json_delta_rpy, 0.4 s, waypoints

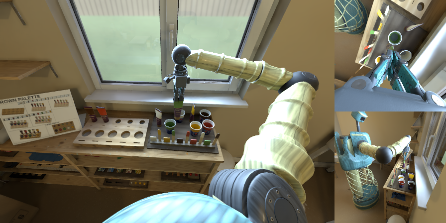R 550 -452 317, 0 0 -100, 87 -50 0, 3. Base. Head -37 42. Camera 117 -51 741, 60 -44 -67, -60 -80 0

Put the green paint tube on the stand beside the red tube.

{"arm": {"position": {"x": 66.2, "y": 60.3, "z": 39.2}, "rotation": {"roll": 0.0, "pitch": 0.3, "yaw": -1.8}, "grip": 0.00}, "base": {"forward": -0.1, "left": 0.0, "turn_left": 0.0}}
